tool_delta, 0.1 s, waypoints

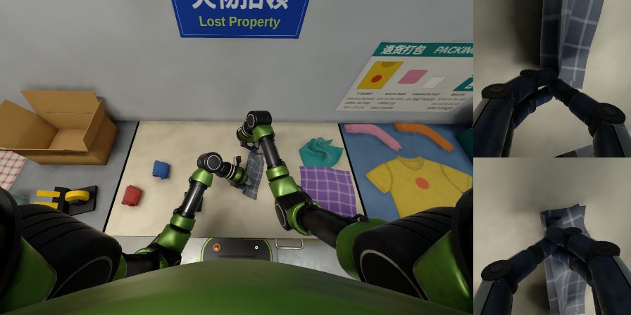R 73 797 470, 25 97 -1, 94 -24 -23, 0, tips 0 -3 145, 12 2 146, -12 6 146. L 28 798 282, 25 97 2, 94 -24 -23, 0, tips 0 5 145, 12 -5 147, -12 -6 147. Base. Head 0 62. Camera 1664, 0 88 47, 100 0 0

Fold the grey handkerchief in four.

R500486505505501500501t500512494i500491496m500492497 L499486505497498499500t500488494i500511495m500510495 B500500500 E501500
